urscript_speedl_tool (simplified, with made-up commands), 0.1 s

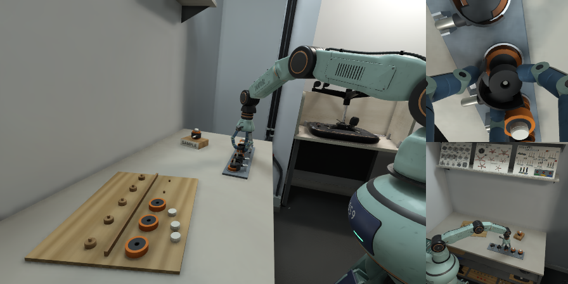R 181 323 1029, -2 100 1, -50 -1 86, 44, tips 0 -29 145, 27 16 146, -25 15 146. Base. Camera 391, 2 29 96, 100 -9 0

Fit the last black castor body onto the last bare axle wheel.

speedl(in_tool([-0.003, 0.001, 0.082, 0.00, 0.00, 0.00]), a=5)
rq_move(204)
set_thumb([0.000, 0.000, 0.000])
set_index([0.000, 0.000, 0.000])
set_middle([0.000, 0.000, 0.000])
set_base([0.000, 0.000, 0.00])
